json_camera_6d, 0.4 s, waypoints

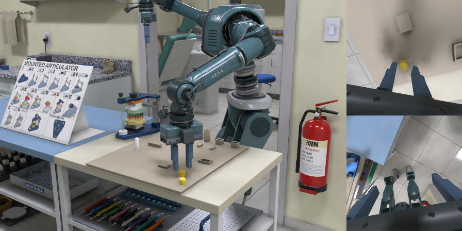R -119 -346 1799, 2 96 26, -8 -26 96, 110. L 25 139 1119, 2 96 27, 91 -13 40, 30. Base. Camera 1332, -2 -96 -26
{"right": {"position": [-0.119, -0.346, 1.799], "rotation": [-0.997, 0.038, -0.069, -0.076, -0.262, 0.962], "gripper": 0.110}, "left": {"position": [0.025, 0.139, 1.119], "rotation": [-0.417, -0.234, 0.878, 0.909, -0.130, 0.397], "gripper": 0.030}, "base": [0.000, 0.000, 0.000]}

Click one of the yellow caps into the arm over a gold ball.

{"right": {"position": [-0.119, -0.346, 1.799], "rotation": [-0.997, 0.039, -0.069, -0.076, -0.262, 0.962], "gripper": 0.110}, "left": {"position": [0.025, 0.156, 1.123], "rotation": [-0.417, -0.234, 0.878, 0.908, -0.129, 0.398], "gripper": 0.030}, "base": [0.000, 0.000, 0.000]}
